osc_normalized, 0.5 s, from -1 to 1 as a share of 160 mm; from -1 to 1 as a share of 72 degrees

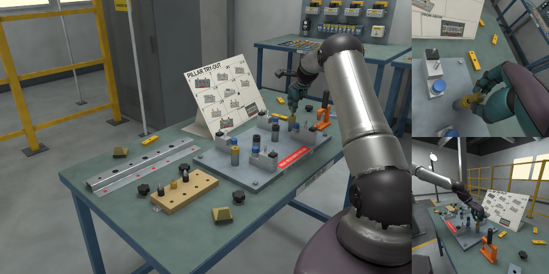R 576 -532 104, 0 -1 -100, 72 -70 1, 13, tips 15 32 124, 23 60 125, 6 59 125, -10 43 56, -22 42 51. Base. Camera -62 555 591, 65 -61 -45, -70 -72 -4

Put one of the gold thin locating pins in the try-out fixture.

[0.003, 0.001, -0.096, 0.000, 0.000, 0.000, 1.00, 0.000, 0.000, 0.000, 0.000, 0.000, 0.000, 0.000, 0.000, 0.000, 0.000, 0.000, 0.000, 0.000, 0.000, 0.000, 0.000, 0.000, 0.000]
